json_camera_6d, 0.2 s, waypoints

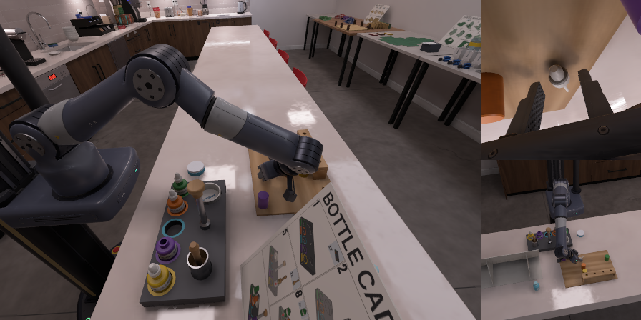R 87 42 688, -25 23 94, -91 28 -31, 41. Base. Camera 508, -4 -77 -63
{"arm": {"position": [0.087, 0.042, 0.688], "rotation": [0.332, 0.932, -0.143, -0.911, 0.277, -0.306], "gripper": 0.041}, "base": [0.000, 0.000, 0.000]}

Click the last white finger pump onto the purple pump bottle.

{"arm": {"position": [0.086, 0.047, 0.697], "rotation": [0.338, 0.929, -0.148, -0.910, 0.284, -0.301], "gripper": 0.041}, "base": [0.000, 0.000, 0.000]}
